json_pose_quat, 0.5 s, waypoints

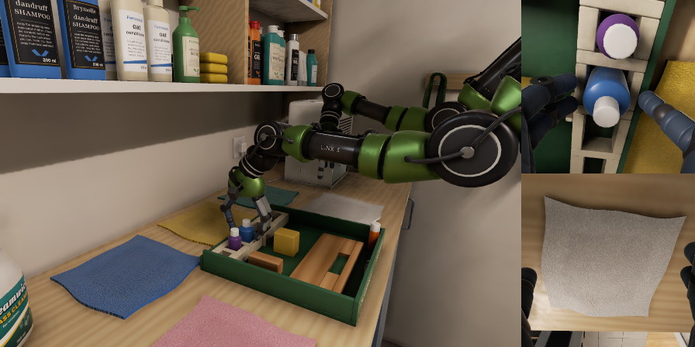R 620 -276 129, 0 0 -100, 9 -100 0, 126, tips 0 -75 146, 12 74 147, -12 74 147. L 701 104 55, -1 1 -100, 100 3 0, 53, tips 0 36 145, 12 -35 146, -12 -34 147. Base. Camera 371 696 386, 43 -86 -27, -89 -45 2
{"right": {"position": [0.620, -0.276, 0.129], "rotation": [0.001, 0.999, 0.044, -0.002], "gripper": 0.126, "thumb": [0.000, -0.075, 0.146], "index": [0.012, 0.074, 0.147], "middle": [-0.012, 0.074, 0.147]}, "left": {"position": [0.701, 0.104, 0.055], "rotation": [0.004, -0.695, -0.719, -0.001], "gripper": 0.053, "thumb": [0.000, 0.036, 0.145], "index": [0.012, -0.035, 0.146], "middle": [-0.012, -0.034, 0.147]}, "base": [0.000, 0.000, 0.000]}

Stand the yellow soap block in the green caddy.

{"right": {"position": [0.621, -0.276, 0.129]}, "left": {"position": [0.700, 0.103, 0.097], "rotation": [-0.001, -0.676, -0.736, 0.001], "gripper": 0.054, "middle": [-0.012, -0.035, 0.147]}}
